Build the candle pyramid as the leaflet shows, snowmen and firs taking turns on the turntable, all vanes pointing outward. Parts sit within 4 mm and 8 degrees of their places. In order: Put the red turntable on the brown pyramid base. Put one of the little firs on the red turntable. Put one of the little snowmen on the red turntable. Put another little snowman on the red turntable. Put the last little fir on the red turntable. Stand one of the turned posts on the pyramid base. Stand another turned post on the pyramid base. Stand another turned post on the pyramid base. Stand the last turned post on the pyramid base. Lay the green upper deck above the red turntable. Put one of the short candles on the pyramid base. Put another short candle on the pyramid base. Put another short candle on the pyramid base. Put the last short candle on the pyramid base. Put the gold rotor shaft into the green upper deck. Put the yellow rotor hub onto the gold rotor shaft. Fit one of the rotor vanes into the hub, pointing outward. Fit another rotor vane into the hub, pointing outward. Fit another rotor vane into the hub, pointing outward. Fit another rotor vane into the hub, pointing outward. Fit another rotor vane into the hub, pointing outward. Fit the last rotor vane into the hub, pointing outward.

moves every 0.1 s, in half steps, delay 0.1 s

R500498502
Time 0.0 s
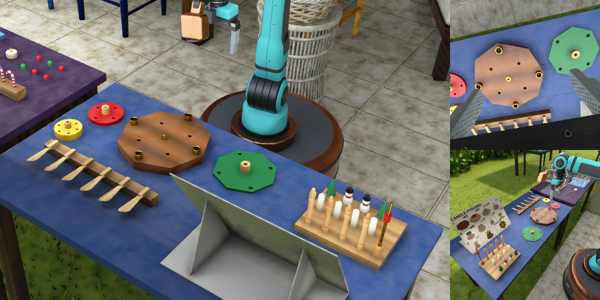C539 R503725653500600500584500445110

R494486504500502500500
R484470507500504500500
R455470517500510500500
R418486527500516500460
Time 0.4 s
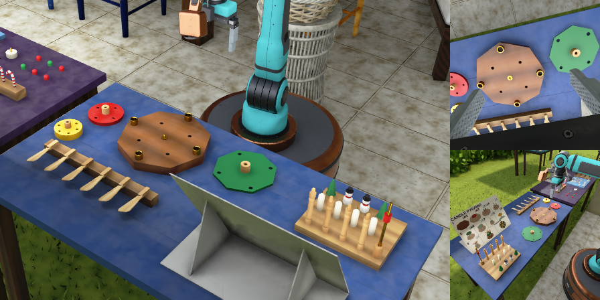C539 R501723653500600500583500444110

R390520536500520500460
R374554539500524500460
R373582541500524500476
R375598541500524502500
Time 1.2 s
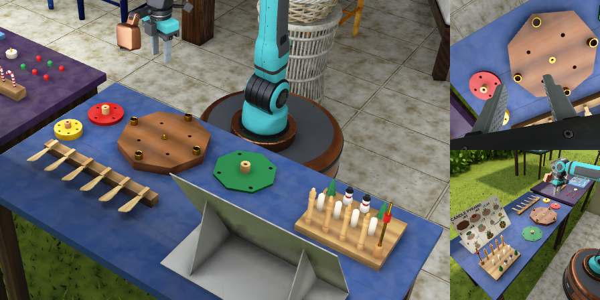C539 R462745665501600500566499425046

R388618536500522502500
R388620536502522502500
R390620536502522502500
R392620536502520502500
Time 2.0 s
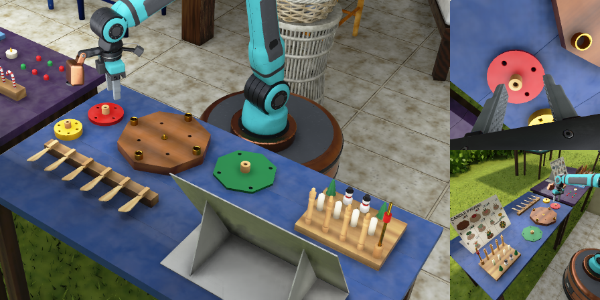C539 R423788677501600500544499410046

R469548512
R488524505
hold
hold
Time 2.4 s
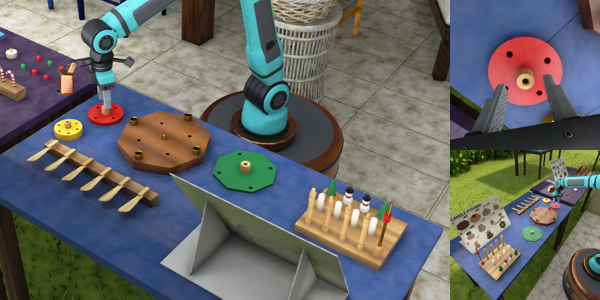C539 R419794678501600500541500409046

hold
hold
hold
R504494500
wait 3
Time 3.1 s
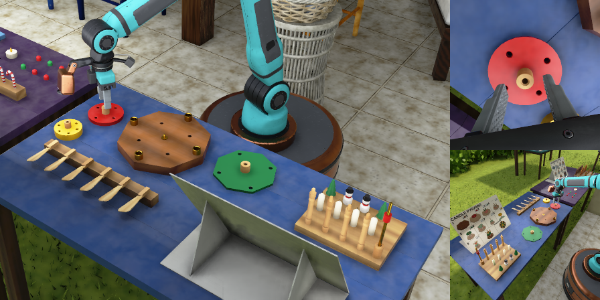C539 R419794678500600500541500409046

R502500500
R502516500500502500500
R500532500500504500500
R500540500
R502536500
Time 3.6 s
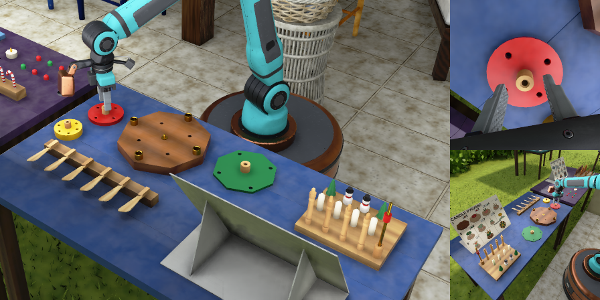C539 R419796678500600500540500409046

R502522500
R502508500500500502460
R502500500500500502460
R502498500500500500460
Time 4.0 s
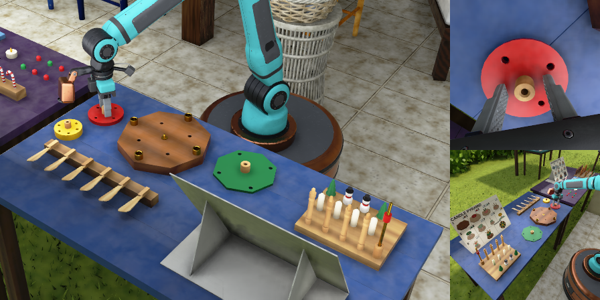C539 R419801678500600500540500408032

R502498500500500500478
R502494500
R506474498
R512450493
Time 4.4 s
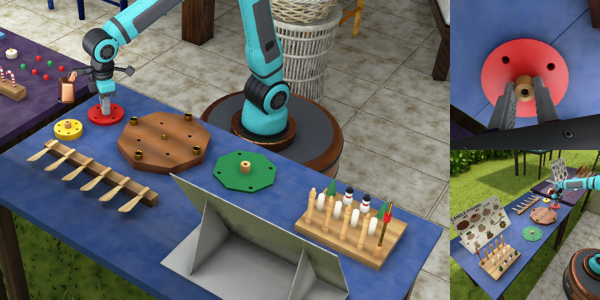C539 R419801678500600500540500408022

R535420476500496500500
R562406457500494500500
R592410435500490500500
R609426422500488500500
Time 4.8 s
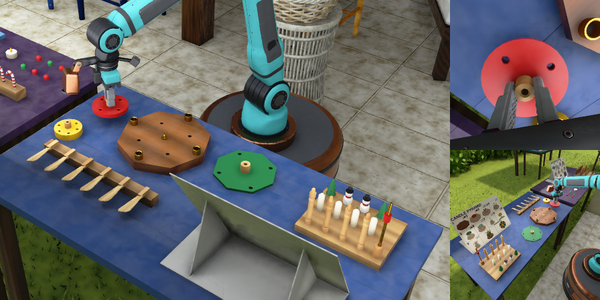C539 R425789673500600500542500409022

R619448415500488500500
R623462411500488498500
R627478409500488498500
R627492409498488498500
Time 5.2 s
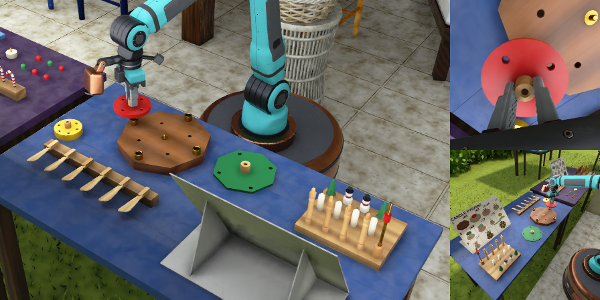C539 R445780659499600501548501412022

R619514415498490500500
R602532426498490500500
R573544448
R542544470
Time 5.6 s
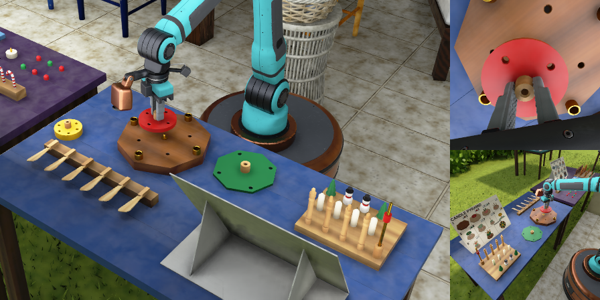C539 R466784643499600500554501416022

R519530487
hold
hold
hold
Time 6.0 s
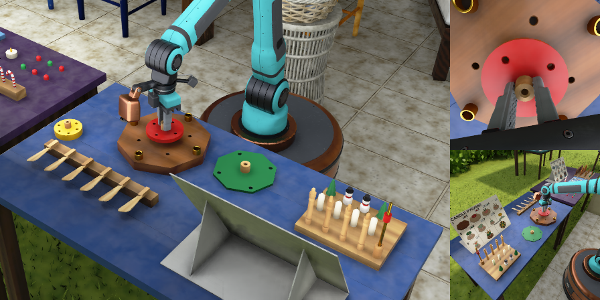C539 R468788642500600500554500416022

hold
hold
R500498502
hold
R498498504
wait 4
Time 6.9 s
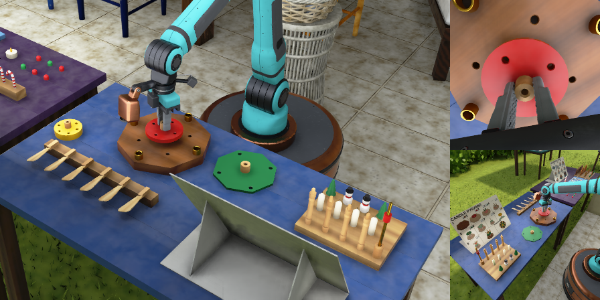C539 R468788642500600500554500416022

R502504500500498500500
R502512500
R502518500
R502520502
R500518502
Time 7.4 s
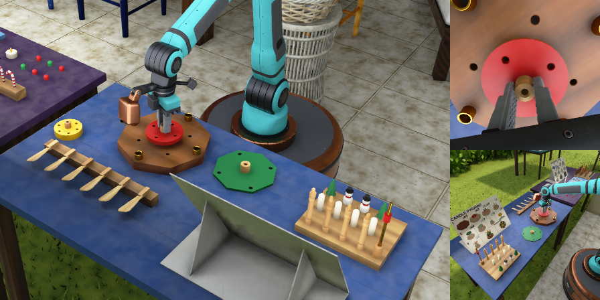C539 R468790642500600500555500416022

R500518502
hold
hold
hold
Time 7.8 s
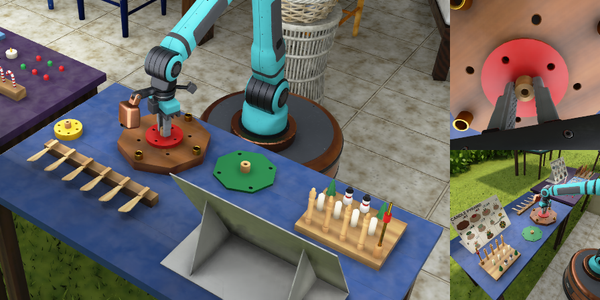C539 R468793642500600500555500416022

R502500502500500500512
hold
hold
hold
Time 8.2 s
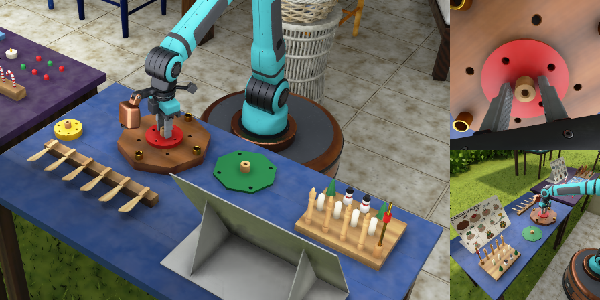C539 R468794642500600500555500416034

R500492500
R502472502
R508448500500496500500
R532430494500488500500
R561424481500478500500
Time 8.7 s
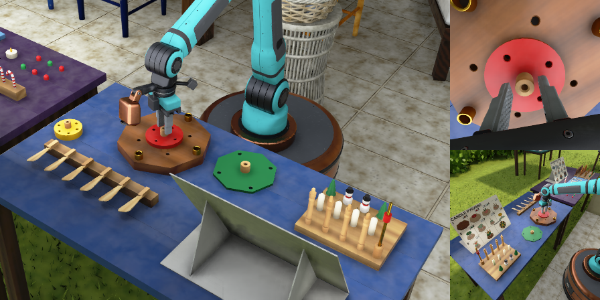C539 R468789642500600500556500417034

R596434461500468500500
R621450447500460500507
R638466436500456500500
R644474432500456498500
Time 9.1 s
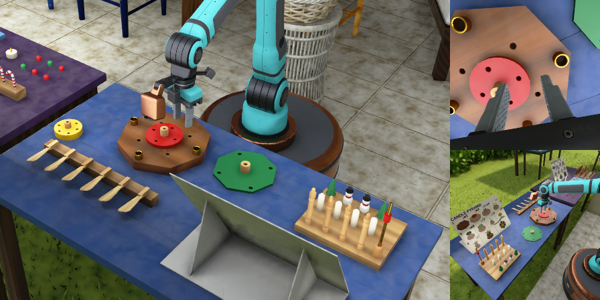C539 R484778635499600500571501429041

R646480430500454498500
R646486430500454498500
R646488428498454498500
R646490428498456498500
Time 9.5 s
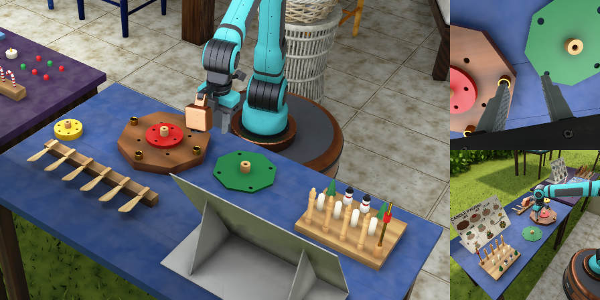C539 R509775623499600501587501451041

R646490428498454498500
R646490428500454498500
R646490430500454498500
R646492430500454498500
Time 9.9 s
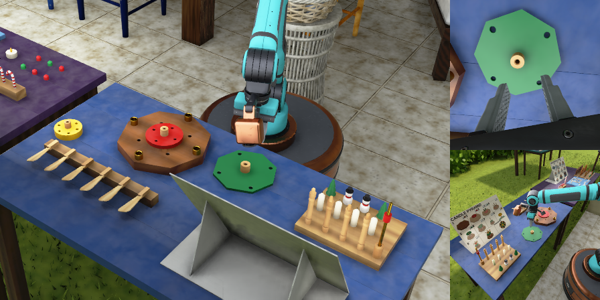C539 R534774610499600500597501476041

R646492430498454498500
R646492430498454498500
R646496430498456498500
R644504430500456498500
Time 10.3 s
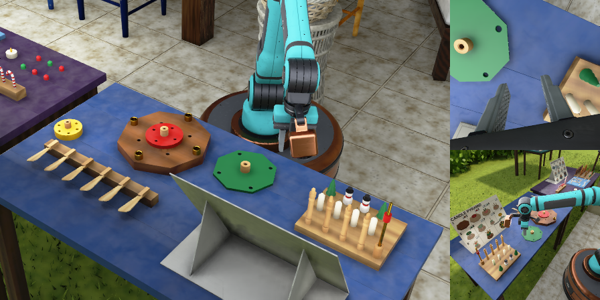C539 R559773598499600500600501503041

R632524435500458498500
R615542444500464498500
R580554462500474498500
R547550479
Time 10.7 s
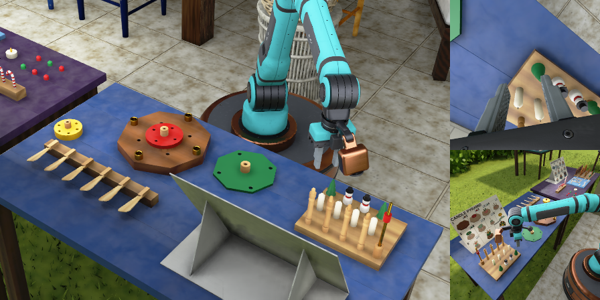C539 R581777588499600500596501527041

R521532491498494498500
R506516498
hold
R500498502500500500500
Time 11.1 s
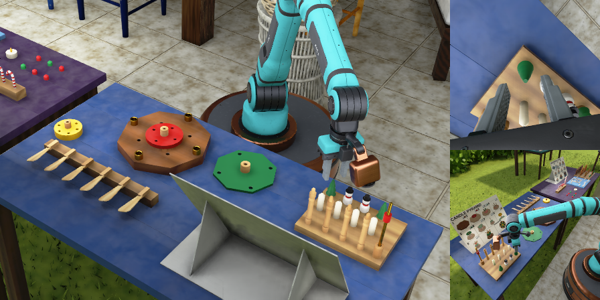C539 R585783586500600500595500531041

hold
hold
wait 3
R498496504
hold
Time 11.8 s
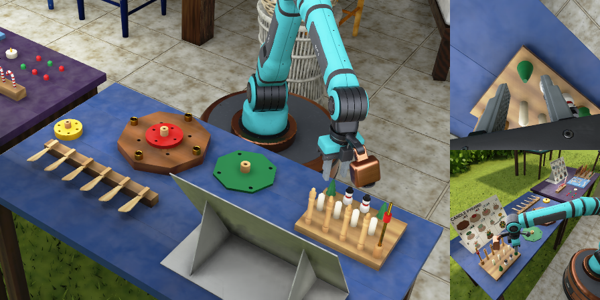C539 R585783585500600500595500531041

hold
hold
hold
R502512502
R502528504
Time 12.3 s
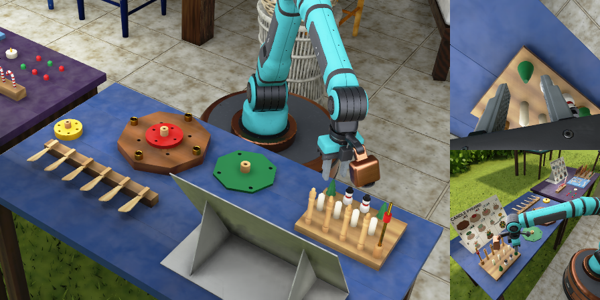C539 R585783586500600500595500531041

R502546504
R500556504
R500558502
R500552502
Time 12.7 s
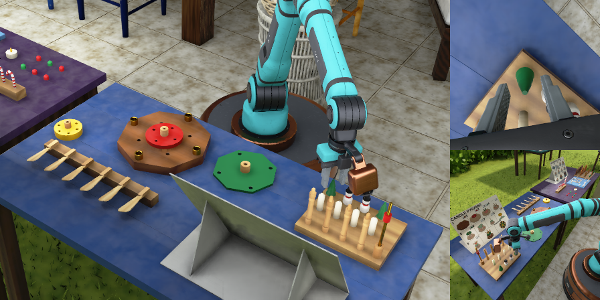C539 R585791586500600500595500531041

R500540502
R500528502
R500516502
R500506502498500500460
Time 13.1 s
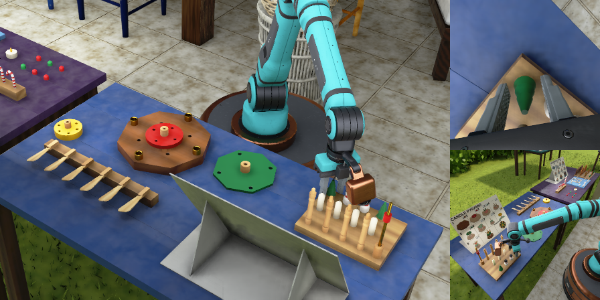C539 R585799586500600500595500531041

hold
hold
hold
R500494502
R500476502
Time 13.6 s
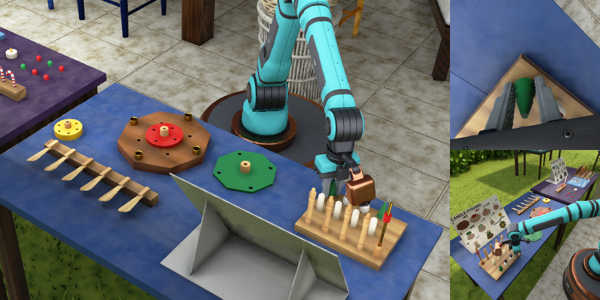C539 R585799586500600500595500531026

R494454506
R471428514500502500500
R442416527500504500500
R406422541500508500500
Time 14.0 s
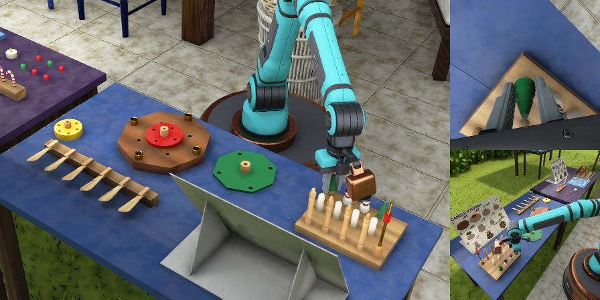C539 R584793586500600500595500531026

R377438551500512500500
R357460558500514500500
R348474560500514500500
R346484561500514502500
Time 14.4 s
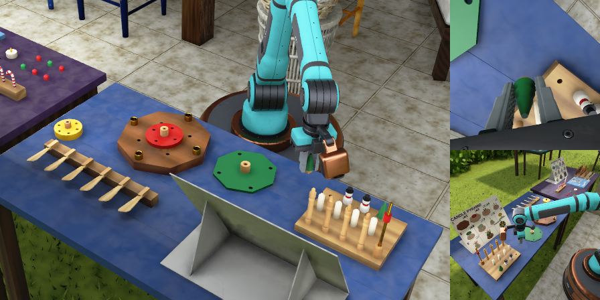C539 R562782595501600499597499524026

R346488561502514502500
R346492563502514502500
R346492563500514502500
R346492563500514502500
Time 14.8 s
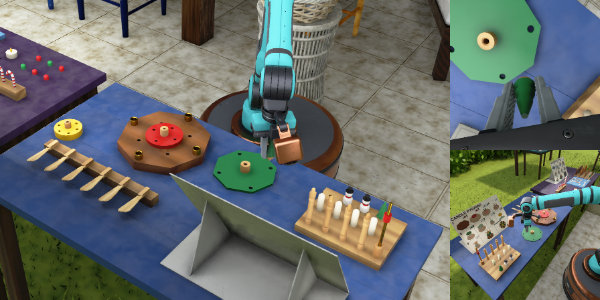C539 R539780604501600500599499517026

R346492563500514502500
R344492561500514502500
R344494561500514502500
R344494561502514502500
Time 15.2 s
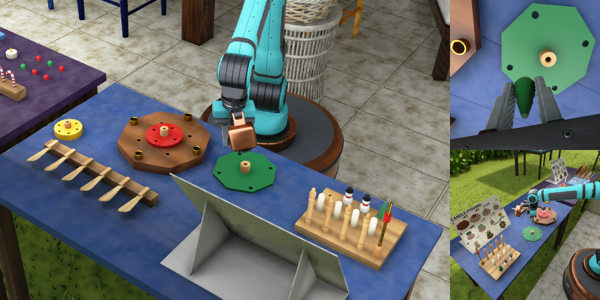C539 R510779615501600499600499507026

R346494563502514502500
R346498561502514502500
R348506562500514502500
R359526558500512502500
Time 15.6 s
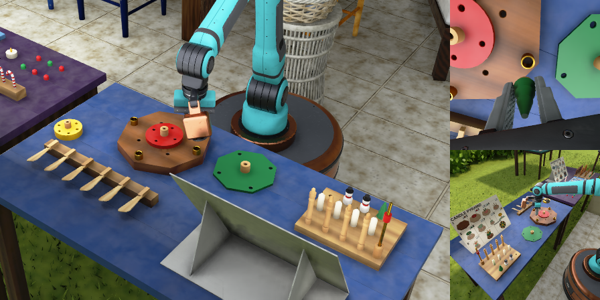C539 R487778624501600500600499500026

R375542551500510502500
R412552537500508502500
R447550521
R477534511
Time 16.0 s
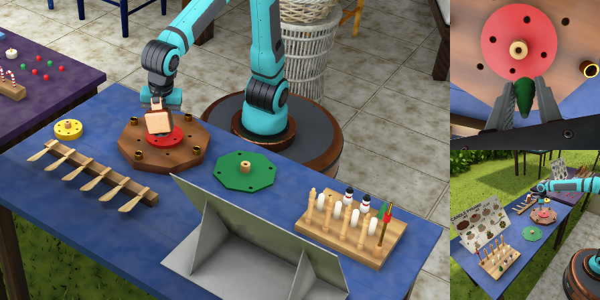C539 R465784633501600500600499493026

R492516504
hold
hold
hold
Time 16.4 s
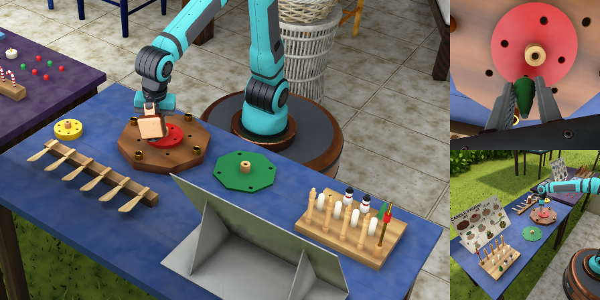C539 R462789634500600500600500492026

hold
hold
R504500500
hold
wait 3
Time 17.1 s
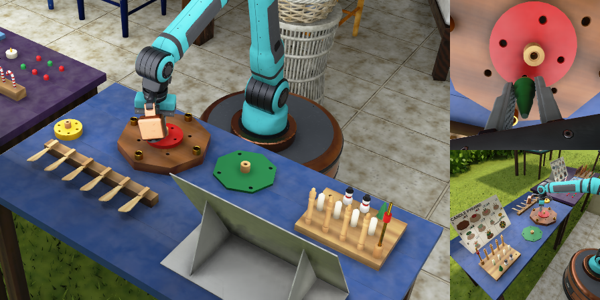C539 R462789633500600500600500492026

R500504502
R500510502502500498500
R500516500
R502516500
R502516502500502500500
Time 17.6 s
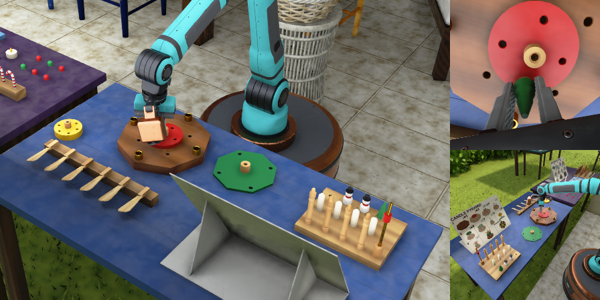C539 R462791633501600501600499492026

R500514502500504502500
R500510502
R500504502500502500500
hold
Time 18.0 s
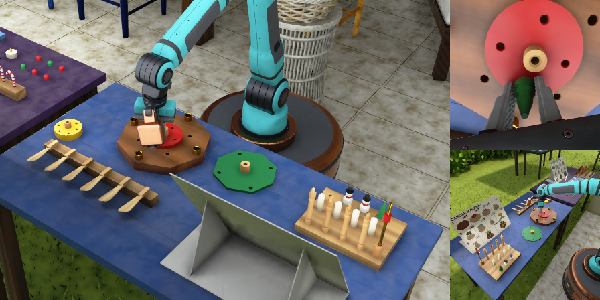C539 R462794633500600501600500491026

hold
hold
R500498502500500500511
hold
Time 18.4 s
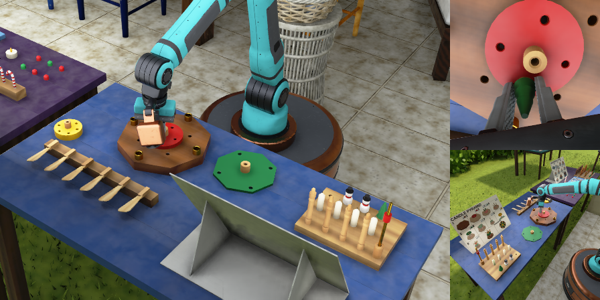C539 R462794634500600501600500490026

hold
R502498500
R502494500
R500472496
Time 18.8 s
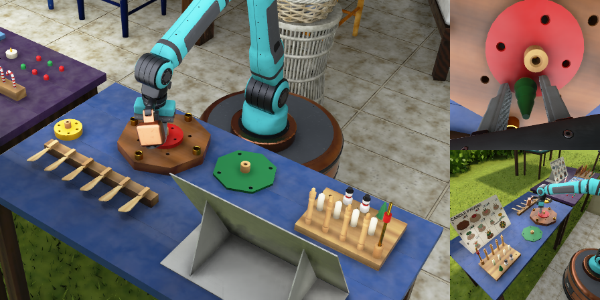C539 R462794634501600501600500490037

R503448488500498500500
R516424465500492500500
R535418442500488500500
R571428422500484500500
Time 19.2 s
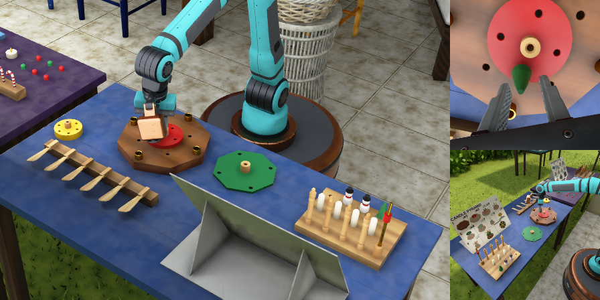C539 R463785630500600501600500493037

R603446416500482500503
R629464417498482500500
R641476422498484500500
R648484426498484500500
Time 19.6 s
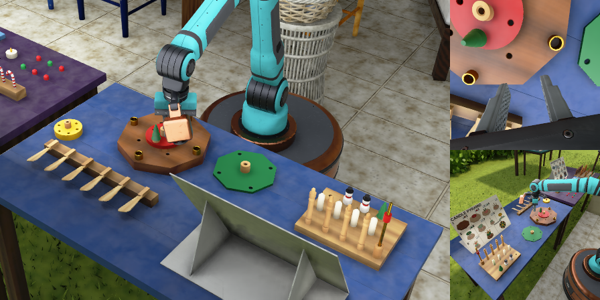C539 R481777616500600501600500503040

R650488430500484500500
R652490434500484498500
R652492438500484498500
R653494443498484498500
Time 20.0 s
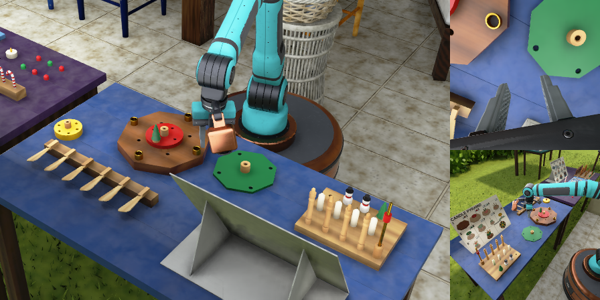C539 R506775604500600501599500513040

R655494447498484498500
R657492451498484498500
R657492453498484498500
R659490455500484498500
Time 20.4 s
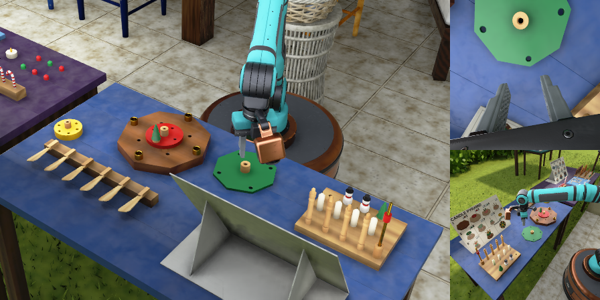C539 R533774594500600500597500522040

R659490457500484498500
R660490461500484498500
R660492463498484500500
R660498465498484500500
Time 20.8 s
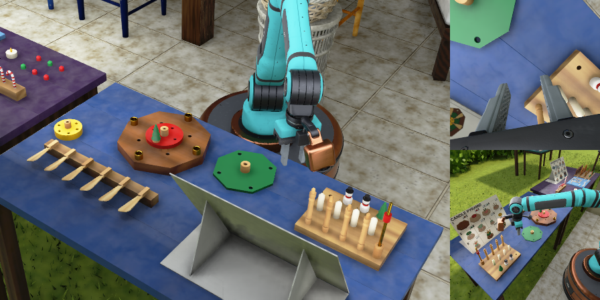C539 R560773587500600501595500532040

R658508467498484498500
R646526470500486498500
R628546473500488498500
R591552481500492498500
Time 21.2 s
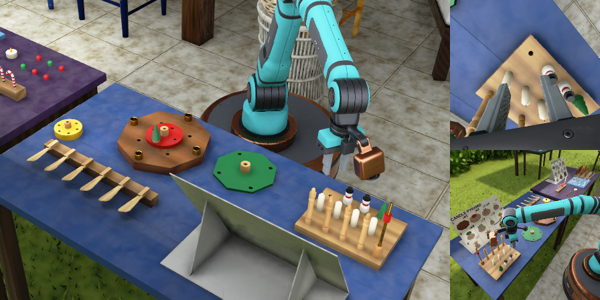C539 R586775581499600500592500540040

R555550489
R524532497498498498500
hold
hold
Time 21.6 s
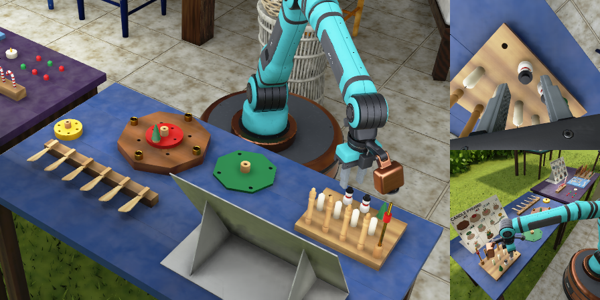C539 R596783578500600500590500543040

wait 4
R498496504
hold
hold
hold
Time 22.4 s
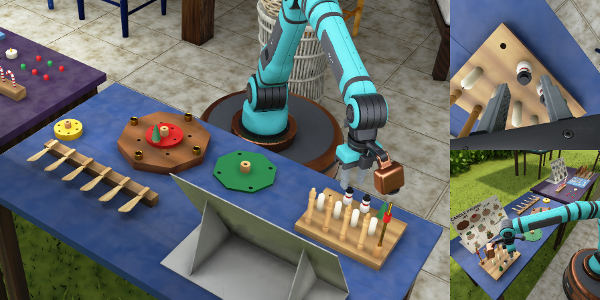C539 R596783579500600500590500543040

hold
R498512502
R498528504
R498546504
R500554502
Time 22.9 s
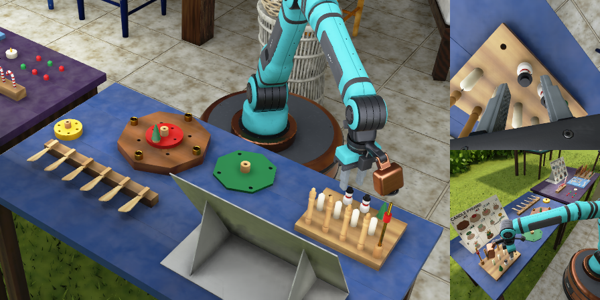C539 R596785579500600500590500543040

R500554502
R500550502
R500538502
R500528504
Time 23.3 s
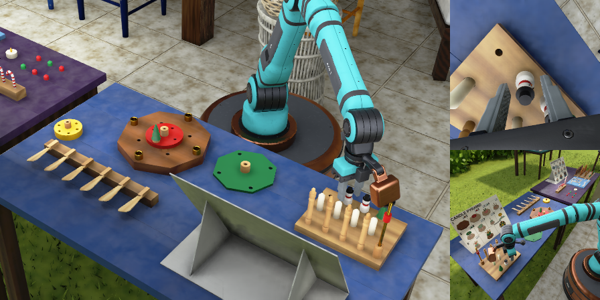C539 R596795579500600500590500543040

hold
R500504502500500500460
R500498502
hold
